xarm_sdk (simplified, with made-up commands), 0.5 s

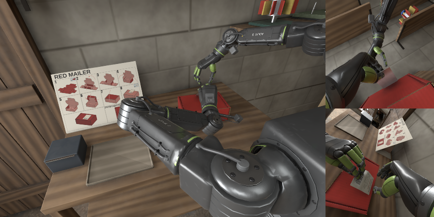R 601 -21 1010, 0 1 -100, 29 96 0, 34, tips 15 22 124, 21 71 125, 4 72 125, -13 72 122, -27 74 109. L 531 -10 987, 84 -35 -42, -39 15 -91, 0, tips 15 -40 125, 20 -52 125, 3 -51 125, -13 -47 122, -28 -49 110. Base. Camera -64 351 1379, 80 -17 -57, -26 -96 -8
right.set_servo_cartesian([601.3, -21.2, 1010.4, 179.7, -0.3, 163.3])
right.set_gripper_position(301)
right.move_thumb(14.7, 22.3, 124.5)
right.move_index(21.0, 71.0, 125.5)
right.move_middle(3.6, 71.6, 125.1)
right.move_ring(-12.8, 71.7, 121.6)
right.move_little(-27.4, 73.9, 109.2)
left.set_servo_cartesian([530.8, -10.2, 986.9, -114.7, -0.6, -112.3])
left.set_gripper_position(0)
left.move_thumb(14.7, -40.4, 124.5)
left.move_index(20.4, -52.3, 125.3)
left.move_middle(3.3, -51.2, 125.1)
left.move_ring(-12.6, -46.6, 121.6)
left.move_little(-27.5, -48.8, 109.5)
base.move(0.0, 0.0, 0.0)

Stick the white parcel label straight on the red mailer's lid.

right.set_servo_cartesian([596.7, -19.7, 987.6, 179.7, -0.3, 163.2])
right.set_gripper_position(304)
right.move_thumb(14.8, 22.0, 124.5)
right.move_index(20.9, 71.6, 125.4)
right.move_middle(3.7, 71.6, 125.1)
right.move_ring(-12.8, 72.4, 121.6)
right.move_little(-27.5, 74.0, 109.2)
left.set_servo_cartesian([514.8, -7.0, 959.9, -117.7, -1.3, -112.3])
left.move_thumb(14.2, -48.6, 122.0)
left.move_index(20.1, -47.2, 123.2)
left.move_middle(3.8, -47.8, 123.5)
left.move_ring(-12.6, -46.5, 121.6)
left.move_little(-27.5, -48.7, 109.5)
